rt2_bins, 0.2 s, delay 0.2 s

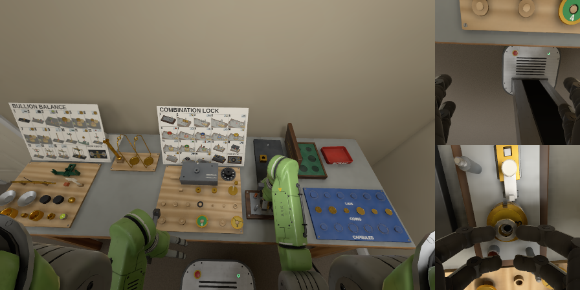R 387 -193 60, 0 0 -100, -100 8 0, 20, tips 19 -19 131, 18 16 131, -18 14 130, -18 -14 130. L 188 187 121, 0 0 -100, 0 -100 0, 126, tips 18 74 147, 18 -74 147, -18 -74 147, -18 74 147. Base. Camera 105 2 797, 61 2 -79, 2 -100 0

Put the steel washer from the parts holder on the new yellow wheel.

0 128 128 128 128 128 128 246 128 128 128 128 128 128 128 128 128 128 128 128 128 128 128 128 128 128 0 128 128 128 128 128 128 128 128 128 128 128 128 128 128 128
